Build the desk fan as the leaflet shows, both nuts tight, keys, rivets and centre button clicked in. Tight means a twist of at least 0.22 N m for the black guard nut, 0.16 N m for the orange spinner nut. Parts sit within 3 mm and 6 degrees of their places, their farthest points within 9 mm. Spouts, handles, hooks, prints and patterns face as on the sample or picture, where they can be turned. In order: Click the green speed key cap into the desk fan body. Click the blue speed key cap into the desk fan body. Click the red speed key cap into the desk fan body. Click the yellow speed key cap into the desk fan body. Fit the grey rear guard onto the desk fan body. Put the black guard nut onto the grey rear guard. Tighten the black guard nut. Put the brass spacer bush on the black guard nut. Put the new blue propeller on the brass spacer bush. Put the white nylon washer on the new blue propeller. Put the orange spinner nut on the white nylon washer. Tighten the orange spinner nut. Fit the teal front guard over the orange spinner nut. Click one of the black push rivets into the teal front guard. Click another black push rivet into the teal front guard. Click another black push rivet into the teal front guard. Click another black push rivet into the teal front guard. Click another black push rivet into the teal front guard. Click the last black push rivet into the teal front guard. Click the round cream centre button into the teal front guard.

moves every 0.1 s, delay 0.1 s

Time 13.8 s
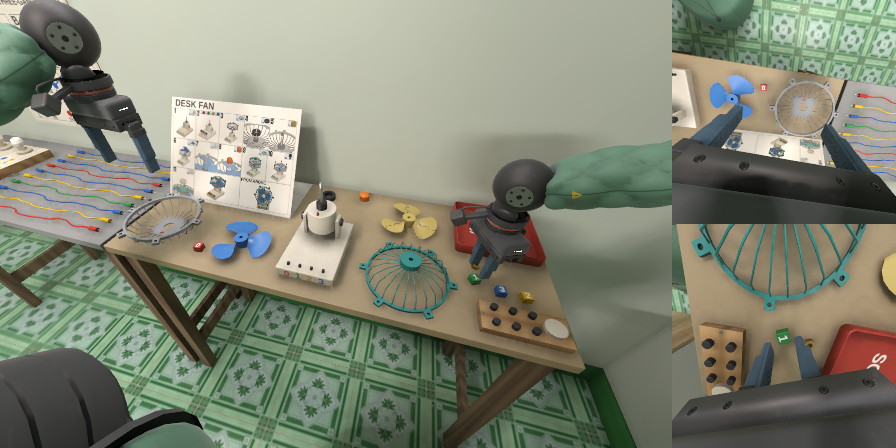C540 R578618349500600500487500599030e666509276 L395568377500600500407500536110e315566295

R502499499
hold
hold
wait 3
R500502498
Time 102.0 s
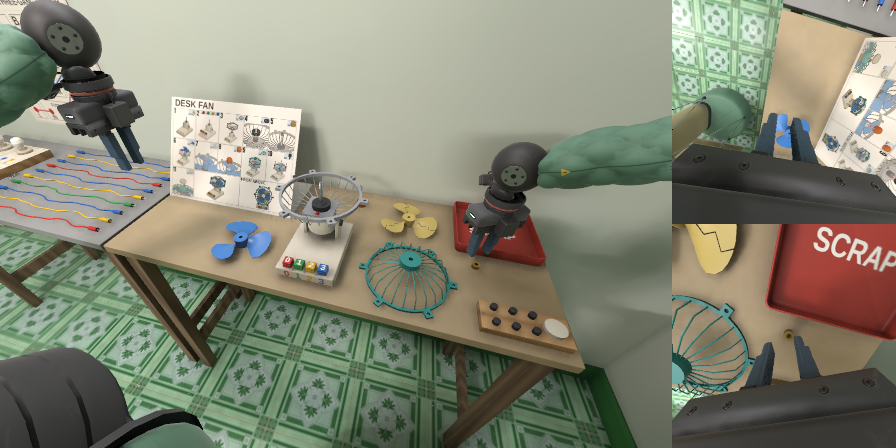C540 R581617360499600499598501521029e661504280 L395569377500600500528500596020e315566295

Re502510504
R501500499
hold
hold
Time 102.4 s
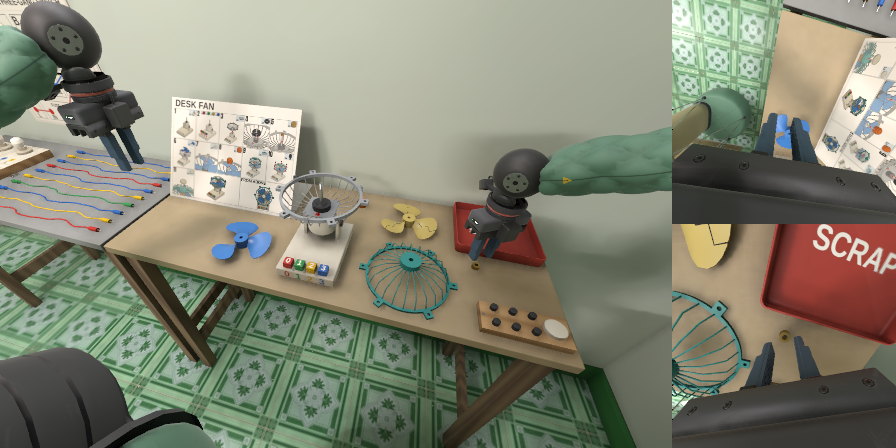C540 R583619359500600500597500524029e664508279 L395569377500600500528500596020e315566295

hold
hold
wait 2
R500503499
R501507498
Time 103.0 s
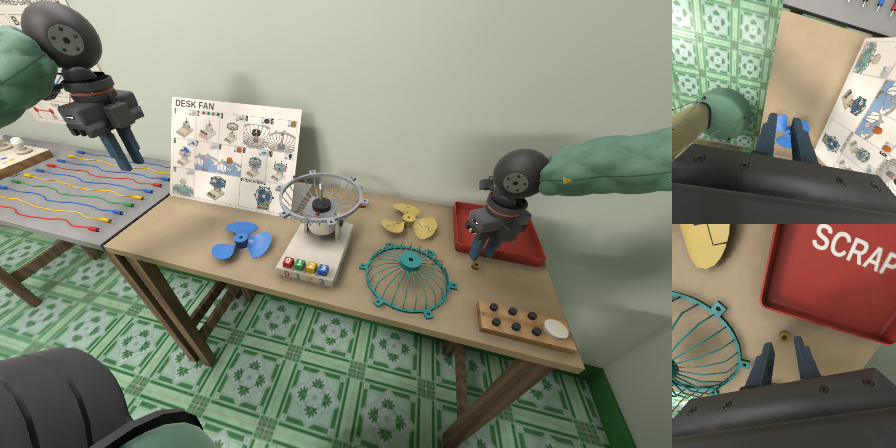C540 R583619359500600500597500524029e664508279 L395569377500600500528500596020e315566295

R501511498
R501512499
R501512499
R500510498
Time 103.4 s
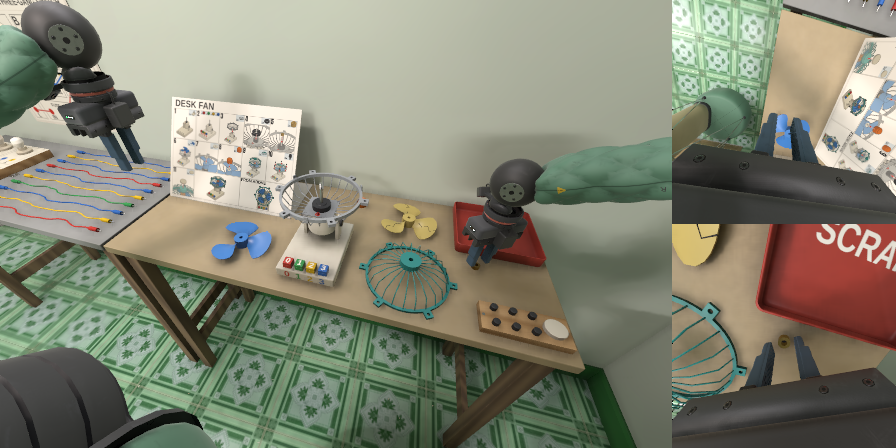C540 R583624359500600500597500523029e664511280 L395569377500600500528500596020e315566295

R500506499
R500503499
R500501499
hold
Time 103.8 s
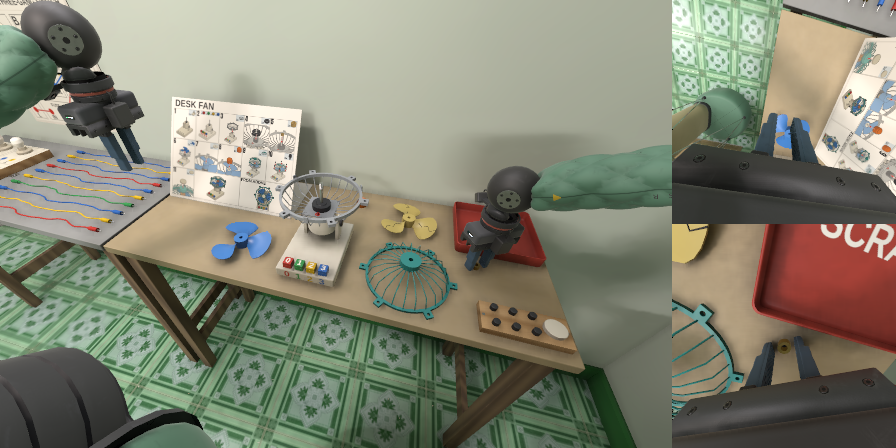C540 R583627359500600500597500523029e664513281 L395569377500600500528500596020e315566295

hold
R501499499500500500471
hold
hold
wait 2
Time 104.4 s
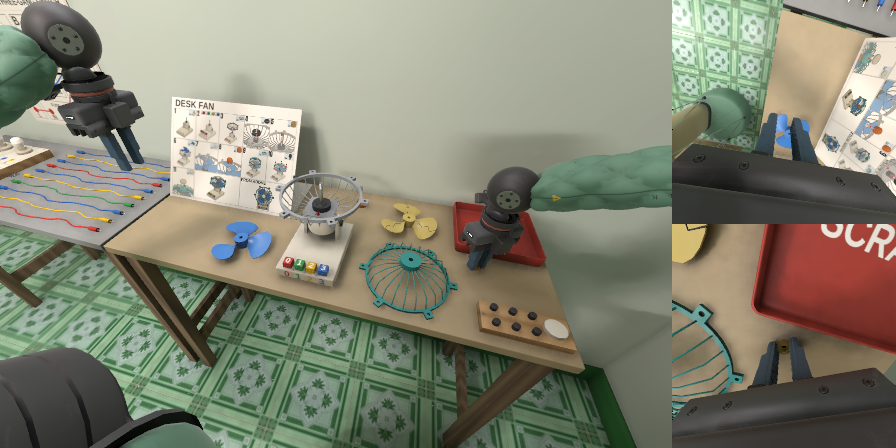C540 R583627359500600500597500523016e664513282 L395569377500600500528500596020e315566295

hold
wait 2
R498489499 L507504499500498500500
R494478500e494490502 L516511500500497500526
R482468504e487483508 L526520501500495500500
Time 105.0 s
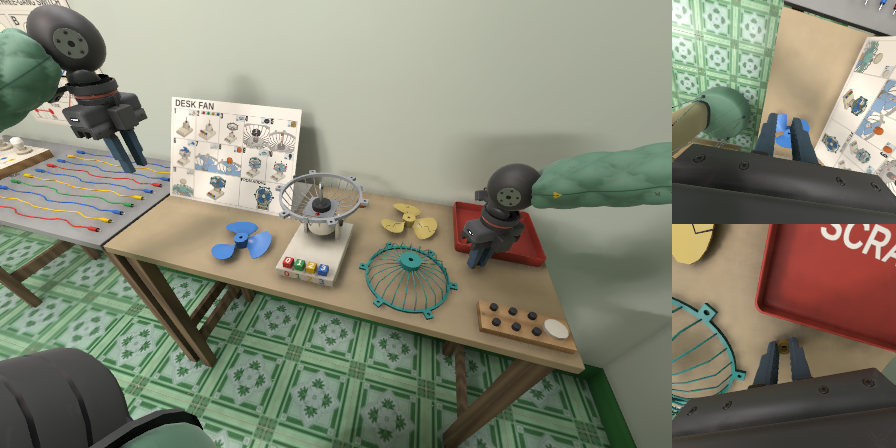C540 R582624359500600500597500523016e664512281 L397571377500600500526500597020e315566295

R469462507e479481517 L534528501500492500500
R459462510e474480523 L539533501500491500500
R452464511e469483528 L542536502501491500500
R448465511e465483530 L544539502501491500500
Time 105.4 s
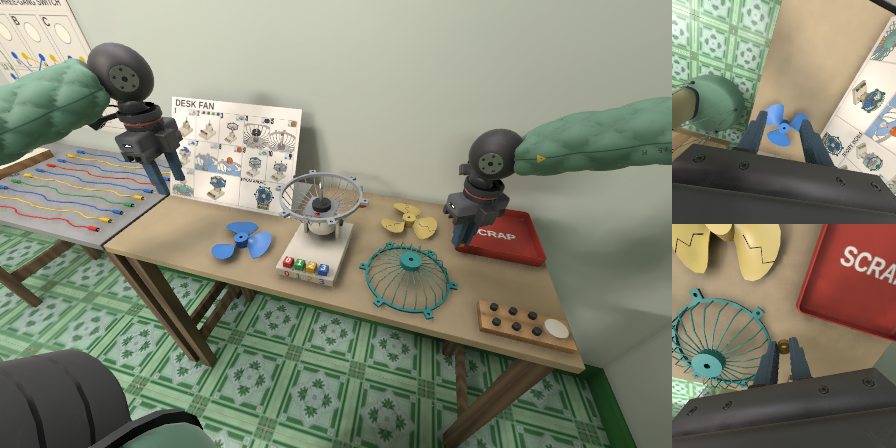C540 R570611362501600500597499523016e656503286 L410582378500600499517501599046e317561301

R447467511e463485530 L543539501500491499500
R448469512e462487530 L541539501500491499500
R446469512500500501500e459488530 L539539501501491500500
R445471513e457489529 L532534501501493500500
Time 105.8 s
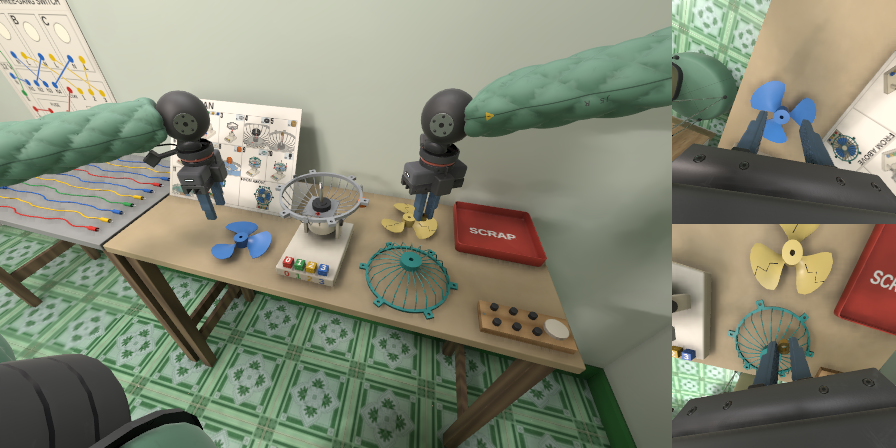C540 R544595369501600500597499523016e641495297 L431602379500600500501500600046e322553312

R445473512e456492529 L523528500500495499500
R444474512e455493528 L513519499500497499500
R443475512e452494527 L507512499
R444476512 L503505499
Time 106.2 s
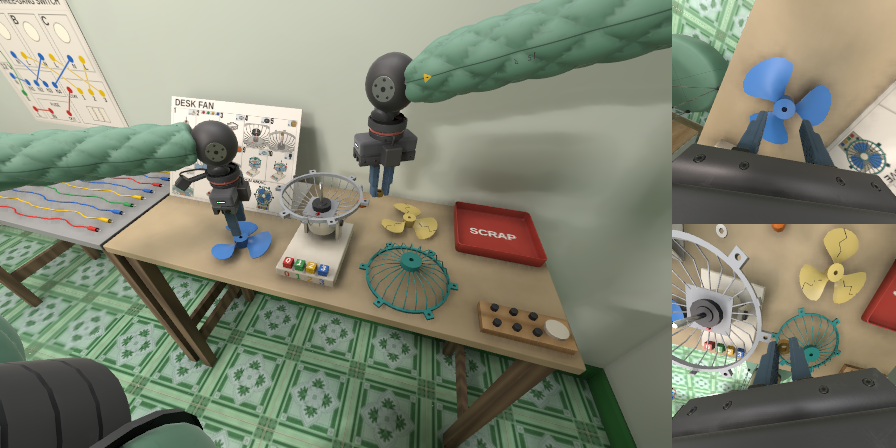C541 R519583375500600499597500523016e622488308 L439614379500600500495500600046e327548322

R447479512
R453484511
R462489508
R475495505
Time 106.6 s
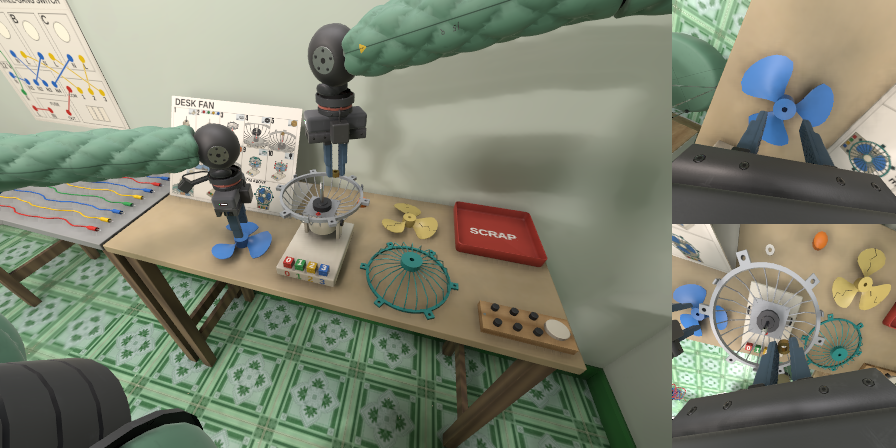C541 R497576380500600499597500523016e603486317 L440615379500600500495500600046e328548322

R486500502
R495501500
hold
hold
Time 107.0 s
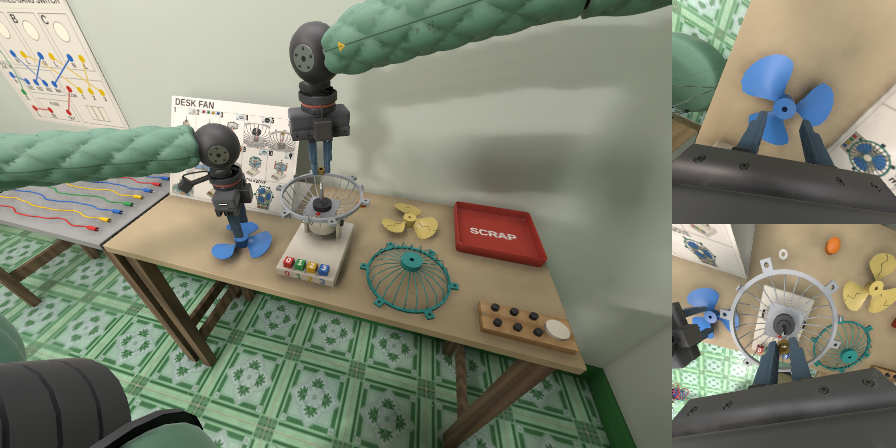C541 R491576382500600500597500523016e597487320 L440615379500600500495500600046e328548323

hold
R500498499
hold
hold
hold
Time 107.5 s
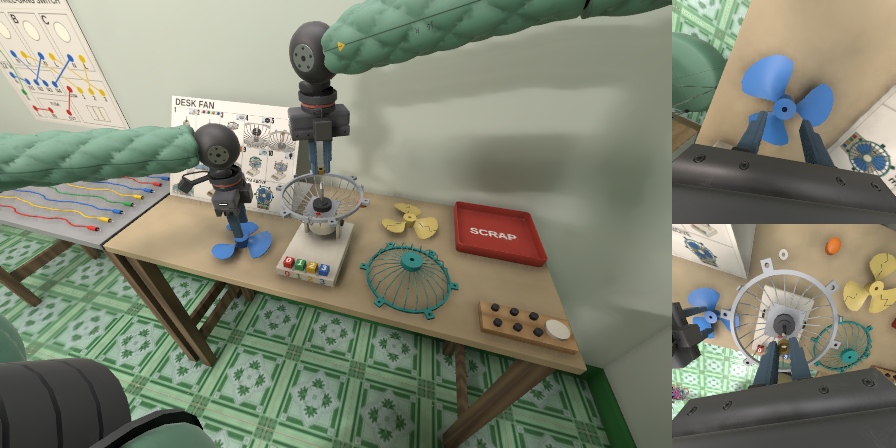C541 R491576382500600500597500523016e597487320 L440615379500600500495500600046e328548322

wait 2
R501504499
R500508499
R500510498e493506506
R501509498e494506506
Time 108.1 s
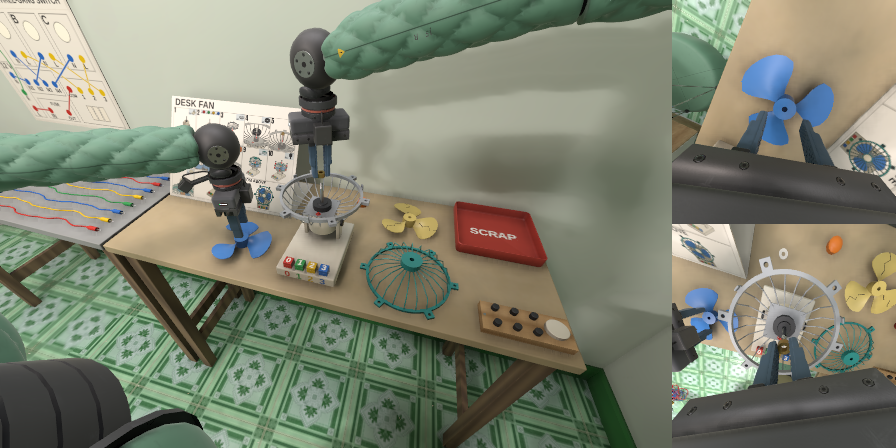C541 R491578382500600500597500523016e596488320 L440615379500600500495500600046e328548322

R501506498
R501505499
R500504499
R500502499
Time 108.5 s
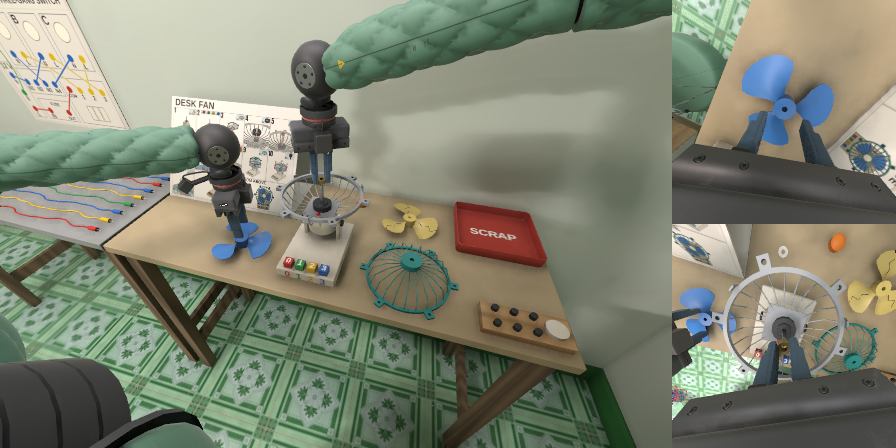C541 R491582382500600500597500523016e596488321 L440615379500600500495500600046e328548323

hold
hold
hold
R501508498 L500503498500499500500
R501517499 L500507498
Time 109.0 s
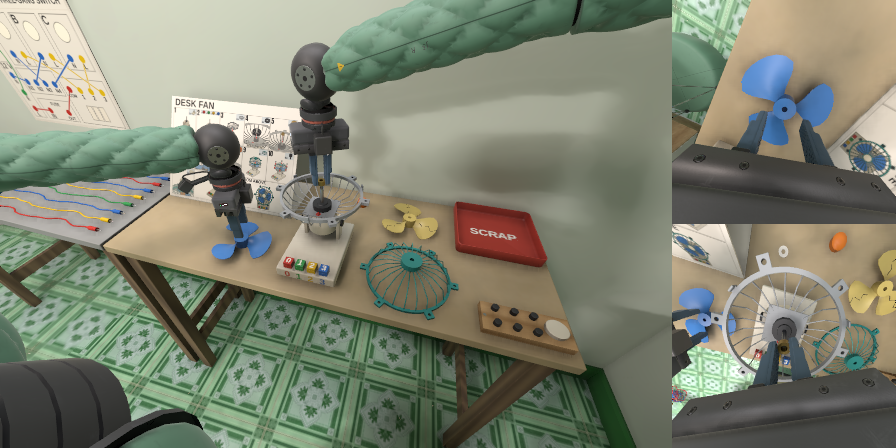C541 R491583382500600500597500523016e596489321 L440615379500600500495500600046e328548322

R500520499 L500511499500498500500
R500517499 L500512499
R501514499 L500511498
R501510498 L500509498
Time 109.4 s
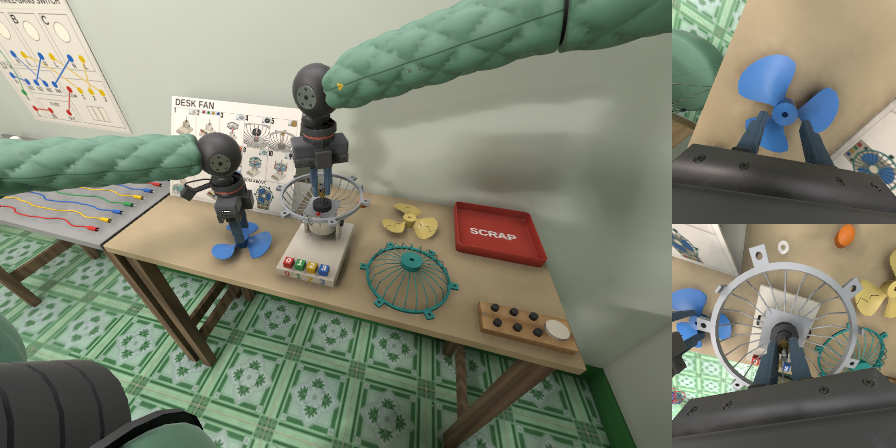C541 R491591382500600500597500523016e595493324 L439620379500600499492501600046e328548323

R501507498 L501506499
R500504499 L501503499
R500502499
L500499499
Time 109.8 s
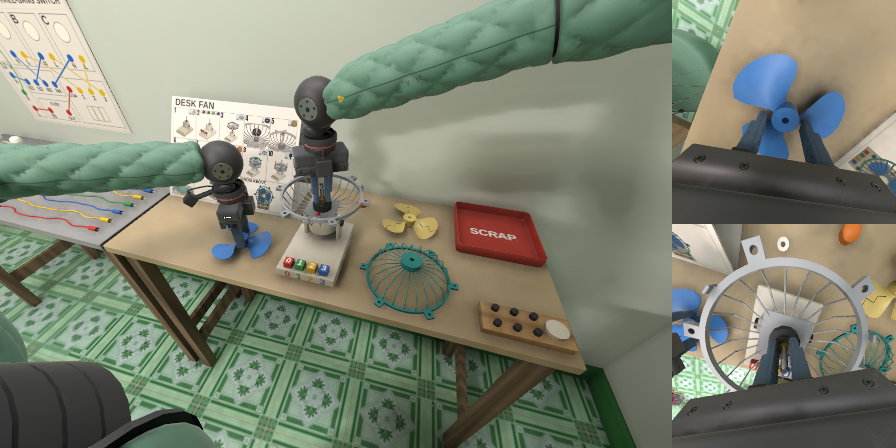C541 R491595382500600500597500523016e595494325 L440624379500600500492500600046e328549323

R501499499500500500510 L500498499501500500460
R501499499500500500509 L500498499501500500460
L501499499500500500460
L501499499500500500464
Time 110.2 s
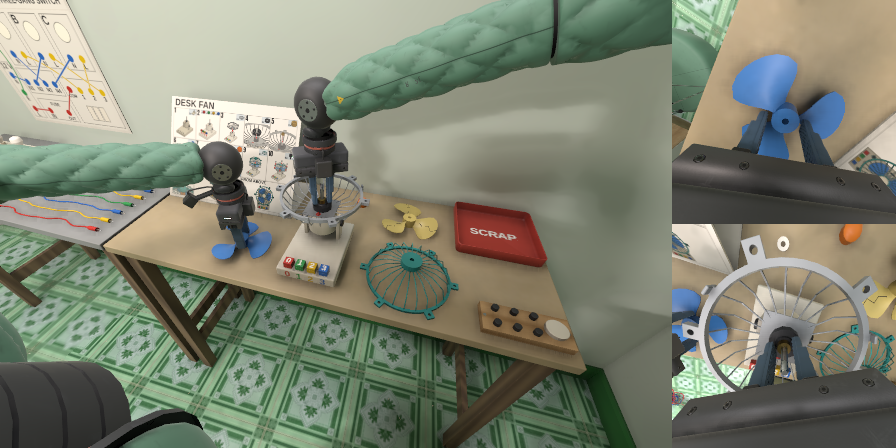C541 R491595382500600499597500523026e595495325 L439624379500600500492500600036e328549323

hold
hold
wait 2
R500488498 L500489498
R501476498 L500477498
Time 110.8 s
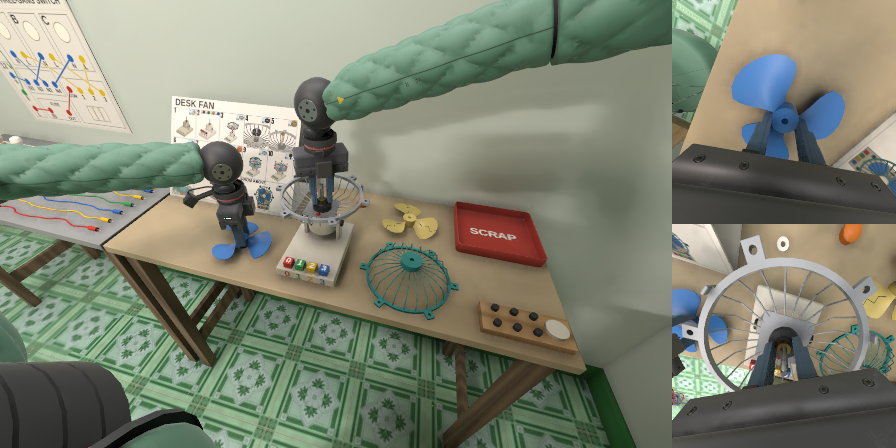C541 R491595382500600500597500523025e595495325 L440624379500600500492500600032e328549323

R503461496 L501461498
R508451493e505482488 L502449499
R517449486e514479482 L504441499
R528456478 L508439499
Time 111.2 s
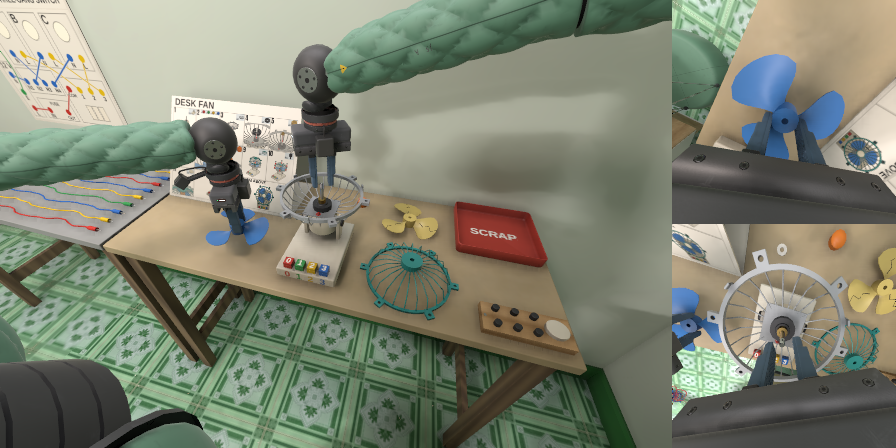C541 R492580381500600500597500524025e598487320 L440609379501600500492500600032e328548321

R539468471 L518440500
R546480466 L528444501
R550490463e543494470 L538451502
R550497461 L545458502
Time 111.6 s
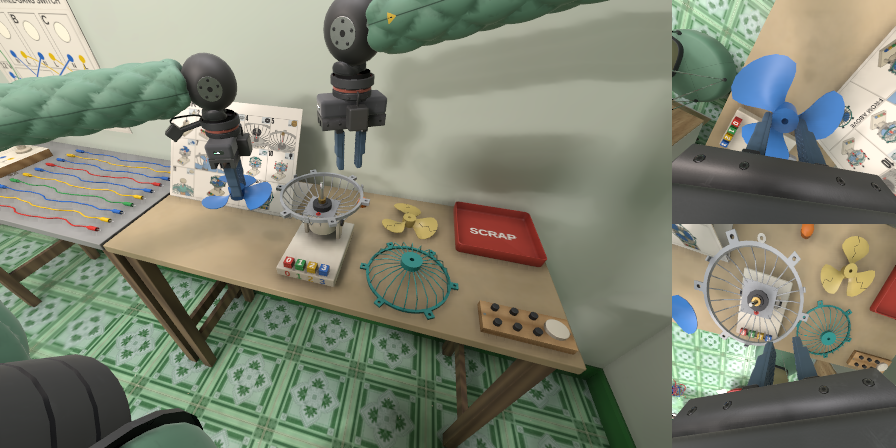C540 R508566369500600500597500523025e615479307 L447583380500600501492500600032e333539329

R549502461 L550466502e539462537
R550505461 L555474502e544462538
R551505460 L559483502e548466538
R550506461 L558492501e548475536
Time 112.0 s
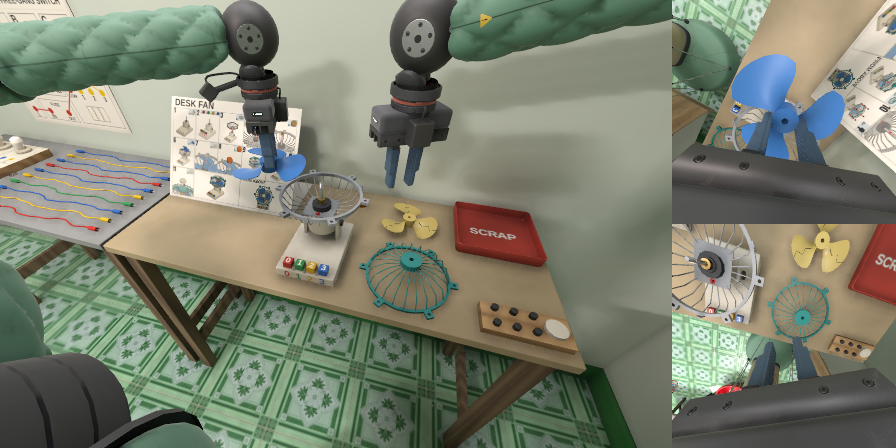C541 R530566352500600500597500523025e635478290 L468568381500600500492500600032e349522344

R550506461 L549502501e543482530
R548504462 L538511501
R541501467 L521514500500501499500
R533499474e526511467 L508511499
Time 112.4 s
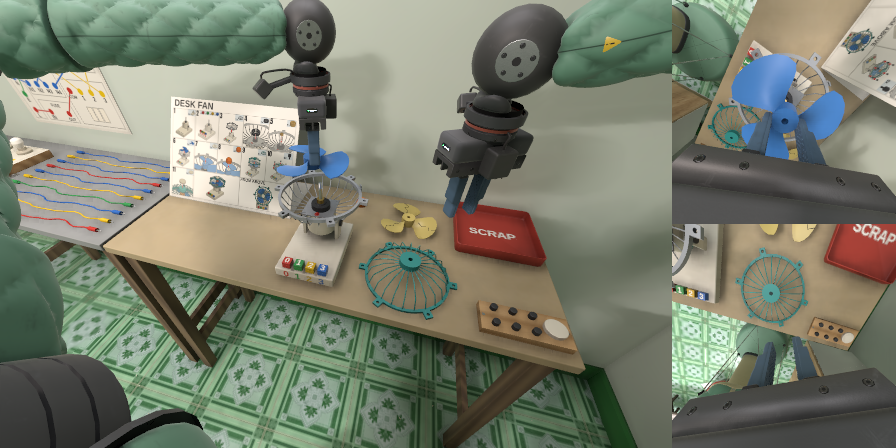C540 R551569336499600500597501523025e654483270 L489569382500600500492500600032e366513357

R522498482 L501506499
R514497488
R507498494
hold
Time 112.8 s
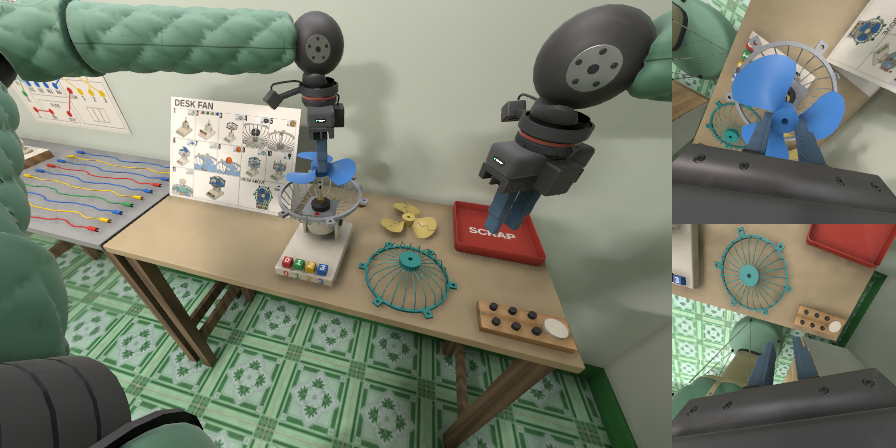C540 R561569328500600500597500523025e663486257 L491572382501600500493500600032e367514358

hold
hold
hold
hold
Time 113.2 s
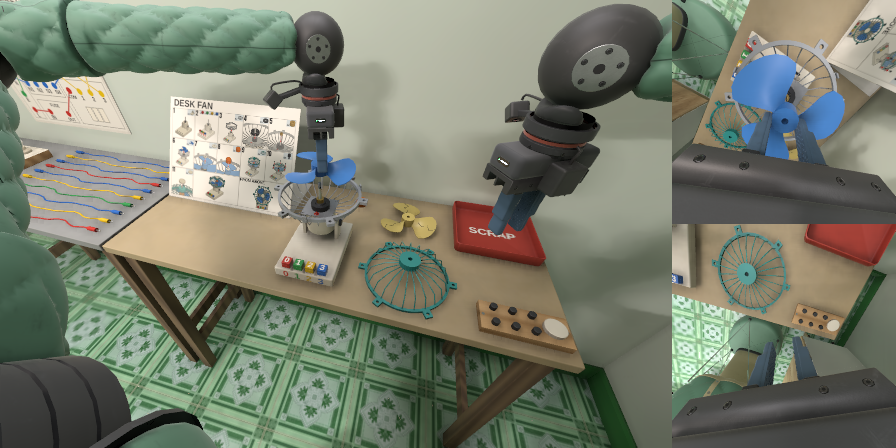C540 R562569327500600499597500523025e663486257 L491572382501600500493500600032e367514358

L500498498
hold
hold
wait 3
L499503498
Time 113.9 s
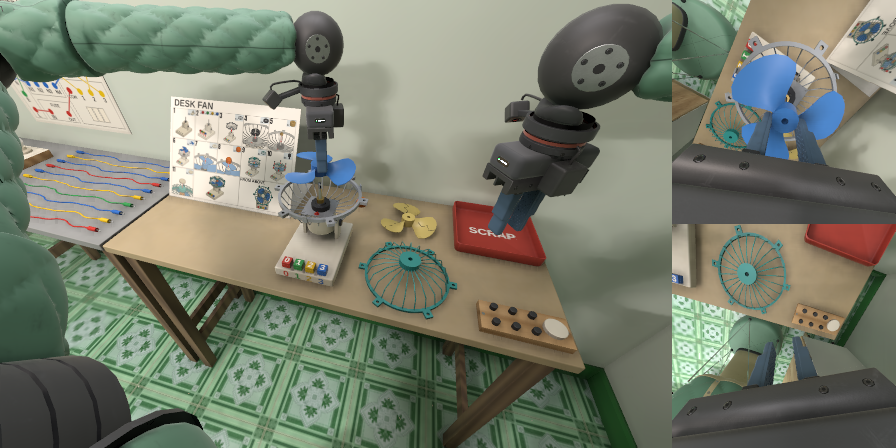C540 R562569327500600499597500523025e663486257 L491572382501600500493500600032e367514358

L499508498500501500500
L499510499
L500509499
L501507499
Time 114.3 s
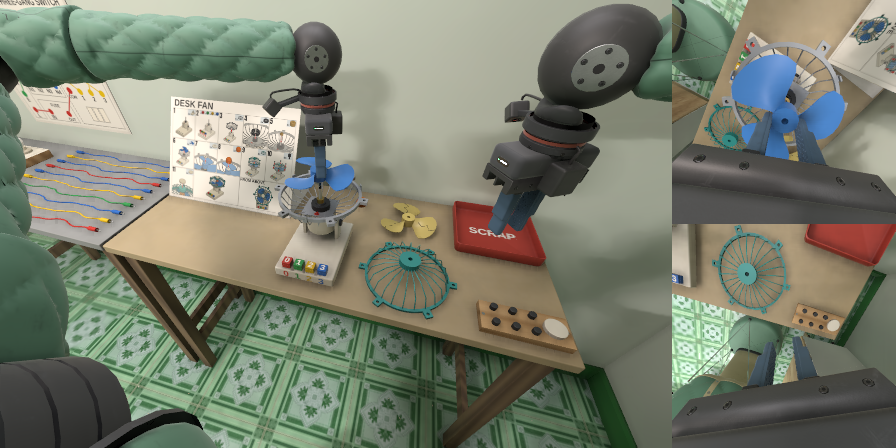C540 R562569327500600499597500523025e663486257 L491576382501600500494500600032e366516358

L501505498
L501503498
L501501499
L500501498
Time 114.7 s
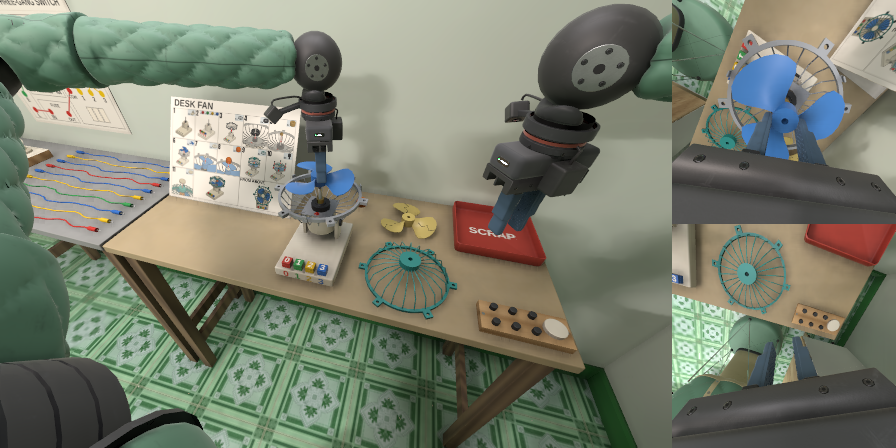C540 R562569327500600499597500523025e663486257 L491579382501600500494500600032e366517359

hold
hold
L500498498500500501500
L500500498
L500506498e505500504
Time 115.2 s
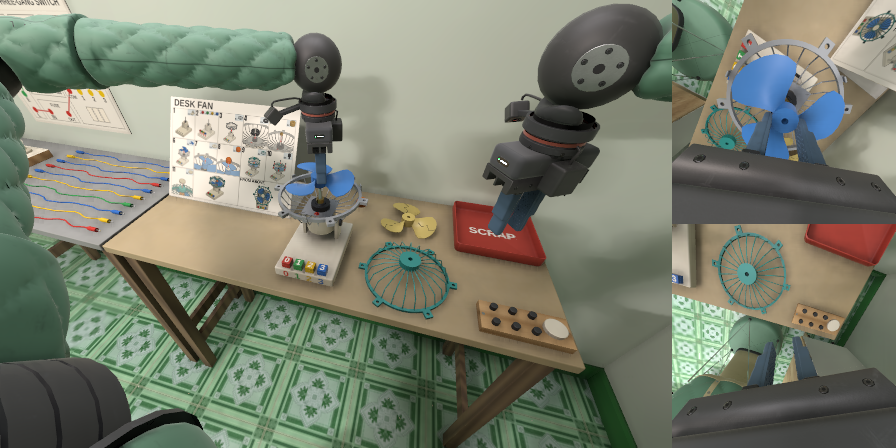C540 R562569327500600499597500523025e663486257 L491579382501600500494500600032e366517359

L500512498e506503505
L500514498e505504505
L500514498
L500518498
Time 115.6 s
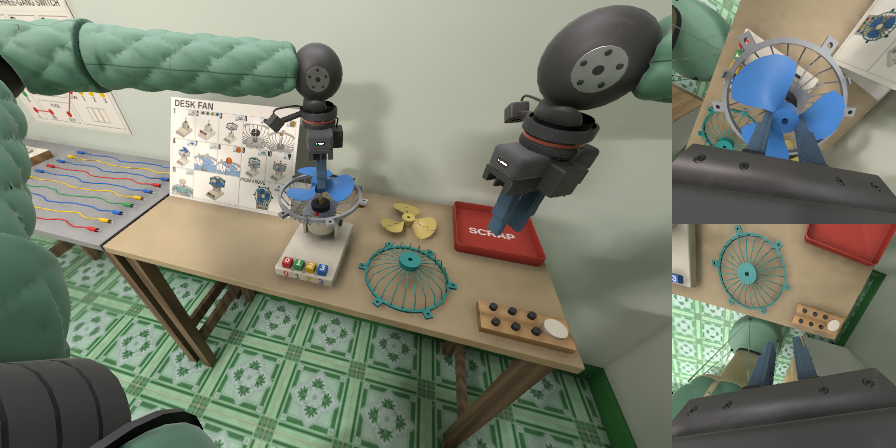C540 R562569327500600500597500523025e663486257 L491583382500600501494499600032e367518360

L500522498
L500524498
L499524498498500500510
L499524498
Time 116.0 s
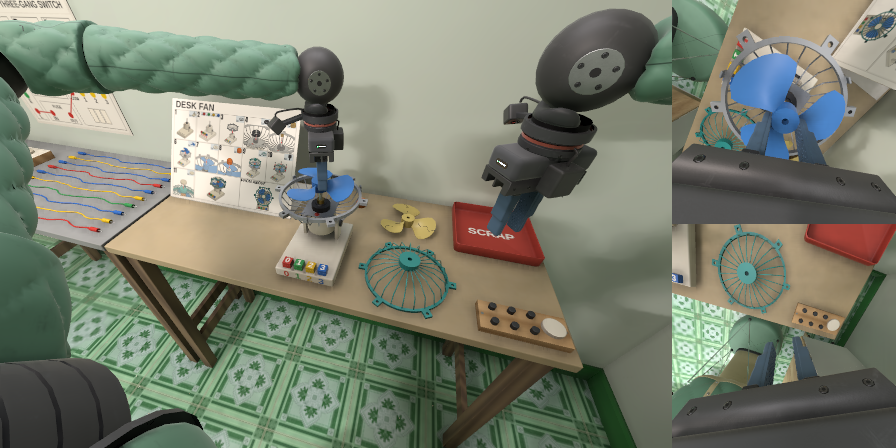C540 R562569328500600500597500523025e663487259 L491583383500600502494498600033e368518361

hold
hold
L500494496
L501487498
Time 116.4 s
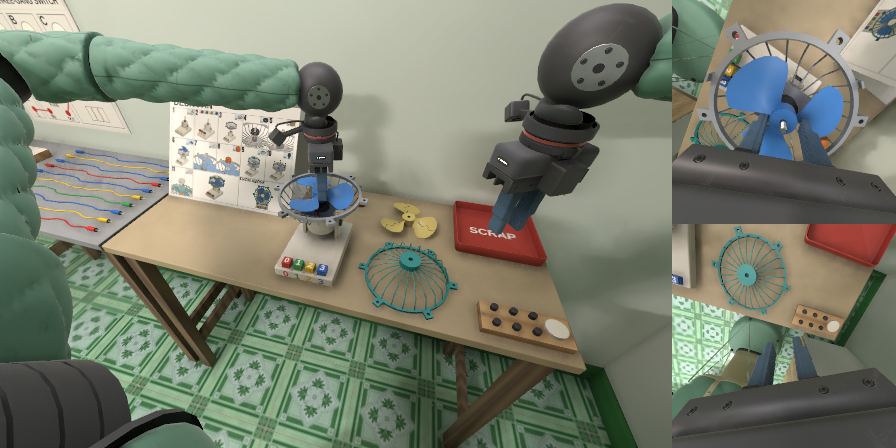C541 R562569327500600499597500523025e663486256 L491590382500600500494500600043e367520360

L501478503500499500531
L499470516500495500500
L497466531500490500500e505488500
L495472545500486500500e509490503
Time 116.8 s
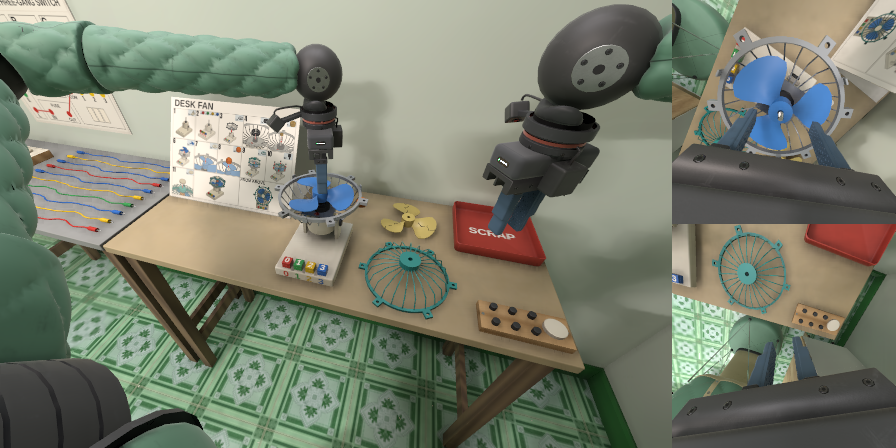C540 R562569327500600499597500523025e663486257 L491581385500600500490500600074e367518360

L494482555500483500500e513495507
L494501556500482500500e515502511
L495520551501484500500e516509514
L496539540501487501500e515515515
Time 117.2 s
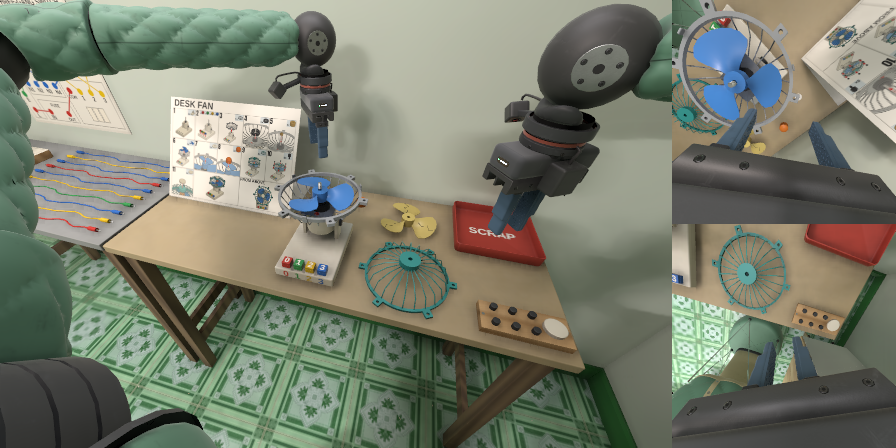C540 R562569327500600499597500523025e663486257 L488574408501600499467501594074e370515361

L497552527501491500500e514520515
L498560516501494500500e511524514
L499561507e510524513
L500554502e509522511
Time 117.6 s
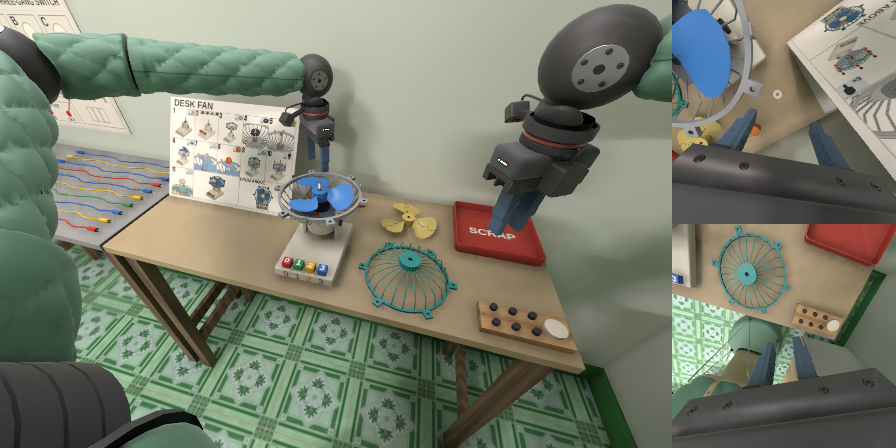C541 R562569327500600499597500523025e663486257 L486596422500600499453500588074e374523366

L500546499e510519510
L501530498
L501517498
L501507499
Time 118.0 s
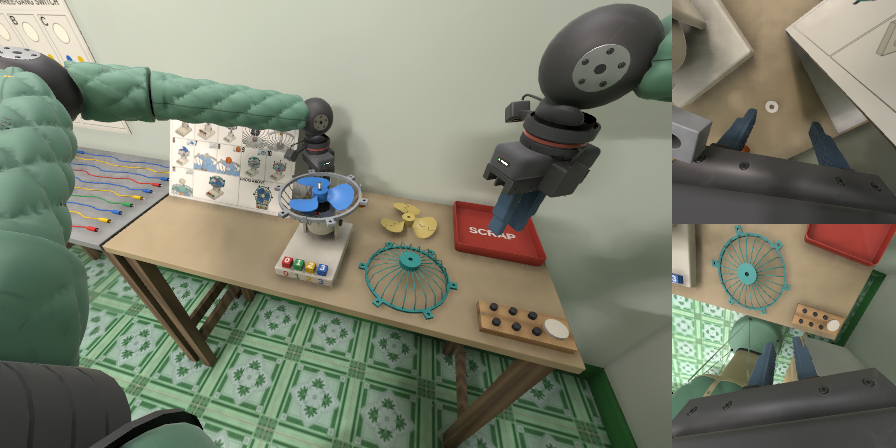C541 R562569327500600499597500523025e663486256 L486616422500600500453500588074e376530368

L500501499
hold
hold
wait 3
L500502498
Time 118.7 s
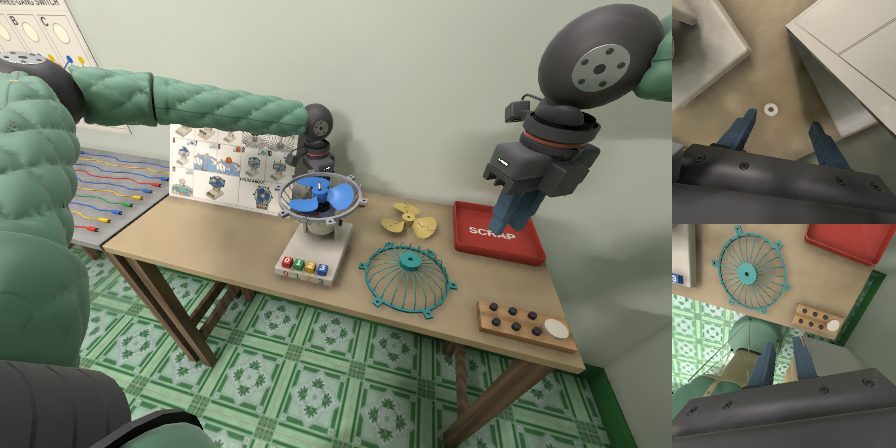C540 R562569327500600499597500523025e663486257 L486619423500600500453500588074e376531369

L500507498
L500511499
L501512499
L501511499
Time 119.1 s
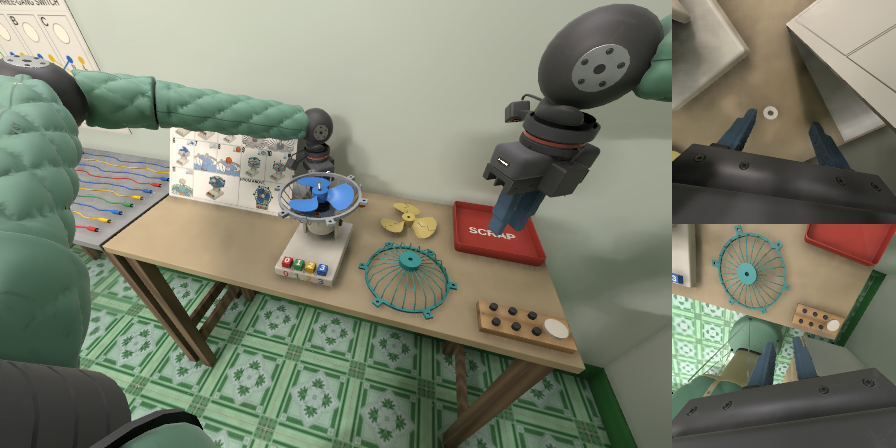C540 R562569327500600499597500523025e663486257 L486622422500600500453500588074e376533369

L501508499e508503505
L500506498
L500503498
hold
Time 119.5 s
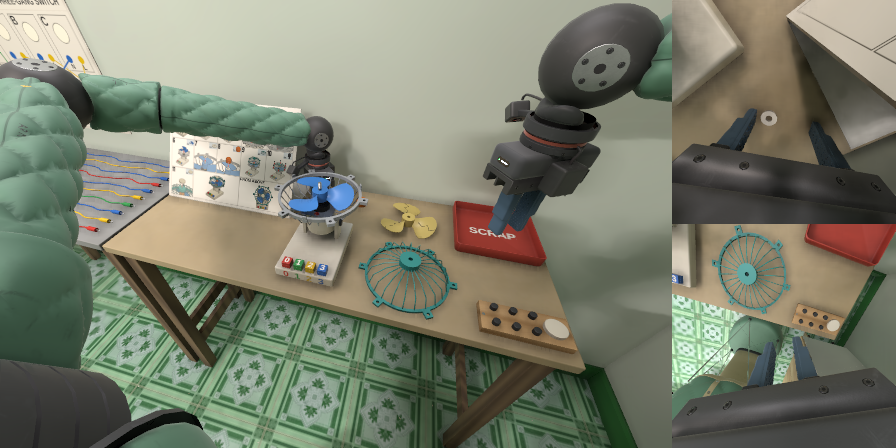C541 R562569327500600499597500523025e663486257 L486626422500600500453500588074e377534370

hold
L501498499500500500460
L501498499500500500460
L500498499500500500460
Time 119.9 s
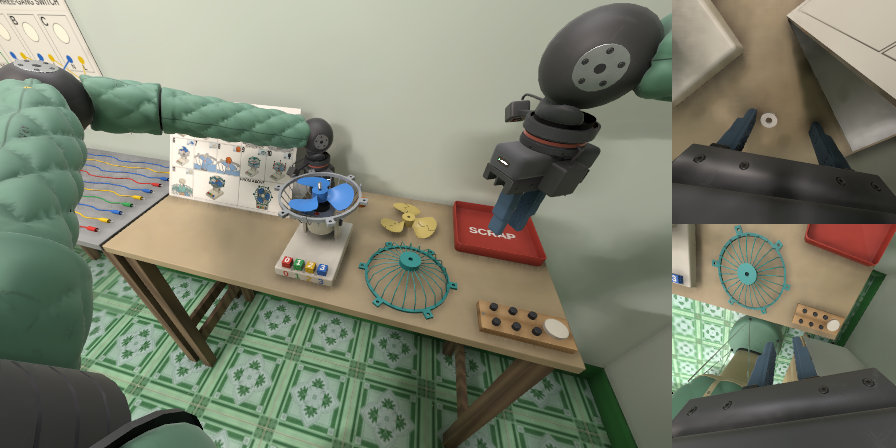C540 R562569327500600499597500523025e663486257 L487627422500600500453500588066e377534370

L500498499500500500460
L500498499500500500466
hold
hold
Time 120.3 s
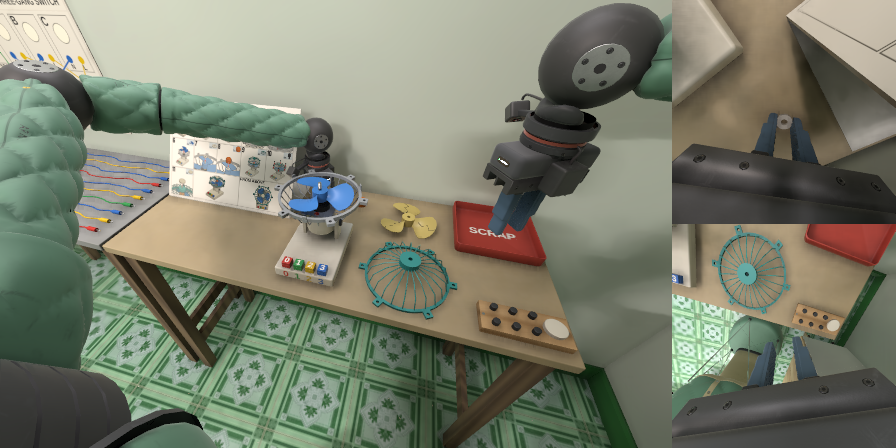C540 R562569327500600499597500523025e663486257 L486627422500600500453500588020e377534370

hold
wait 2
R497505507500498500500 L501489499
R492511517500494500517 L501477499
R485518530500490500500 L500462499e500488498
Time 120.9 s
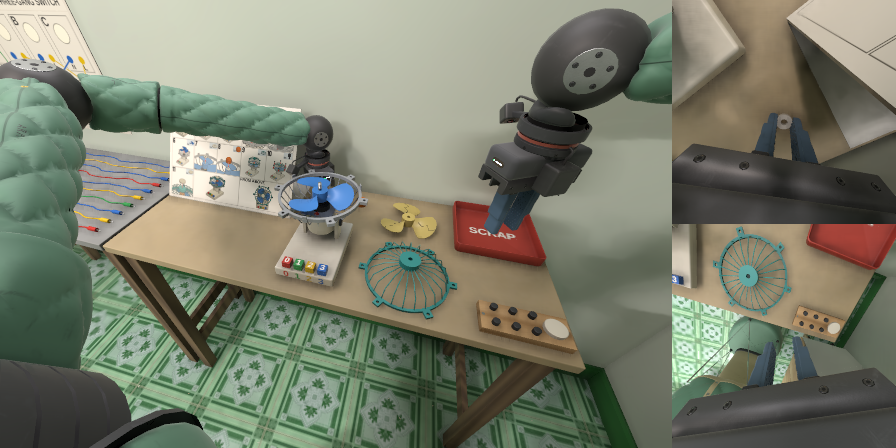C540 R561570330500600499597500526025e662486259 L486624423500600500453500588019e377534370

R480523542501487500500 L500449499e501482497
R477524549501484500500 L500441498e501479496
R476522552501483500500 L501439495e502480496
R475520554501482500500 L502439486e499480494
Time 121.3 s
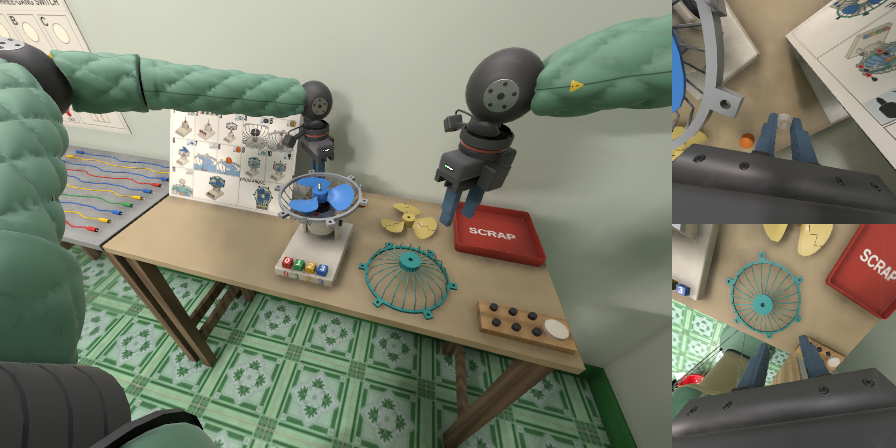C541 R552581349500600499589500546042e654491278 L486603422500600500453500588019e374526366

R475519555501482500500 L503443474e497482493
R474518556501482501500 L503450461e496484492
R474517556501482501500 L504461452e493487491
R474517556501481500500 L505471446e493491492
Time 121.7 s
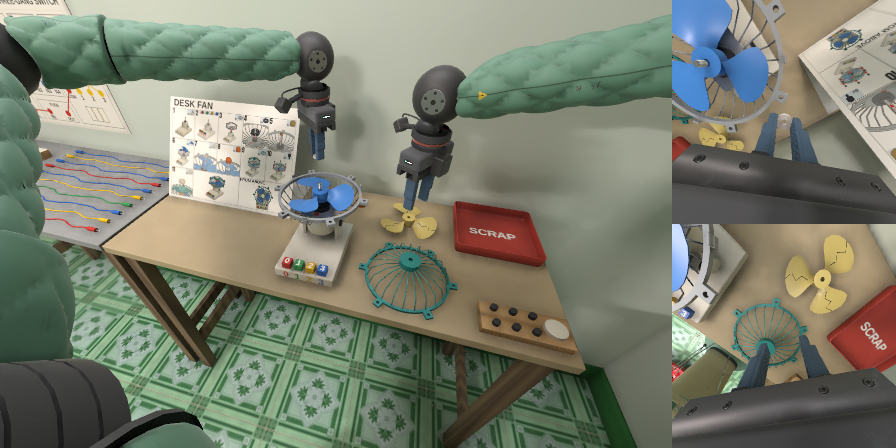C541 R541590374500600499573501568042e641499299 L487580409500600501453500588019e371517361

R474517556501482500500 L505481444e495493494
R474519557501482500500 L505491447e496496496
R475520555501482500500 L504500459e498500499
R476524553501482500500 L503506473
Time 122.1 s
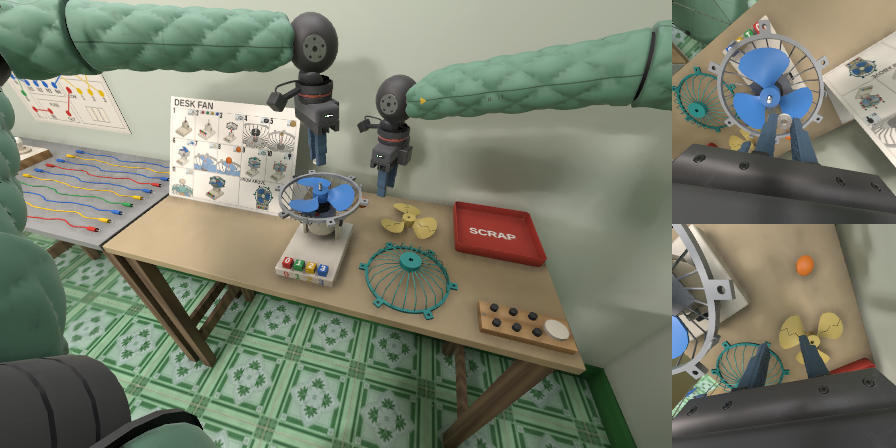C541 R529599399500600499552501586042e625510318 L489573387500600501453500588019e367513357

R477528551501483500500 L502508485
R482530540501487500500 L501505494
R487530527501491501500 L501500497
R494522514
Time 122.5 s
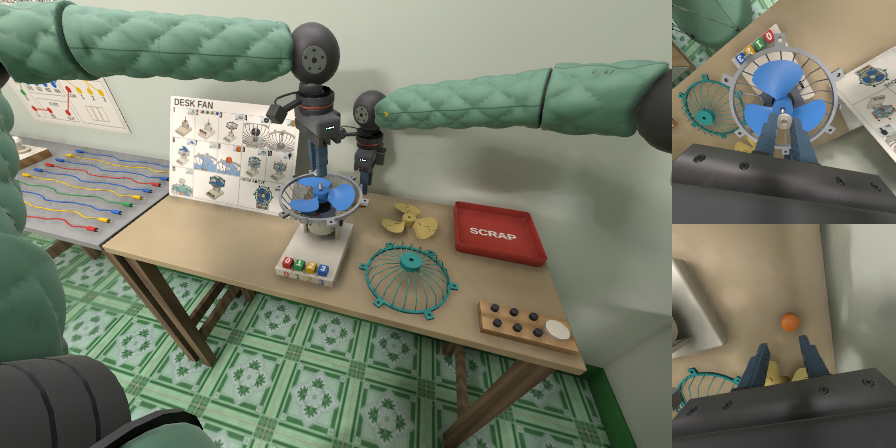C541 R520612418501600499531501595042e608524330 L490576381500600500453500588019e366514356

R499514505502498500500
R501506501
hold
hold
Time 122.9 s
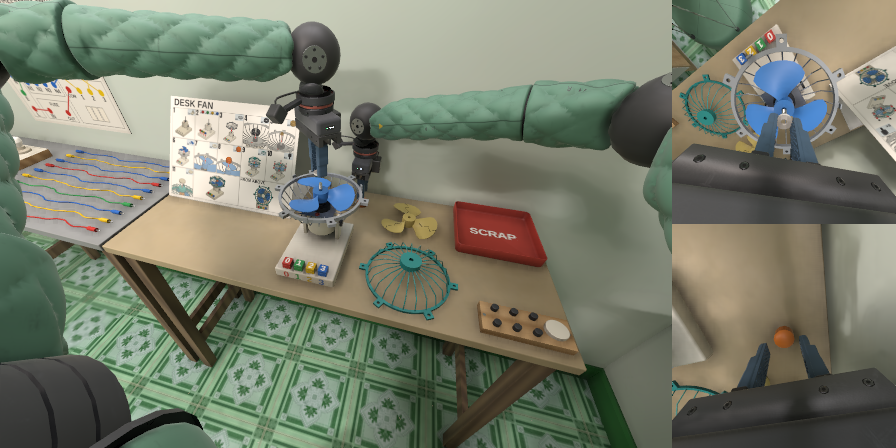C541 R519618421500600500528500596042e605530333 L490576381500600500453500588019e366514356

hold
L501499499
L502499499
L502500499
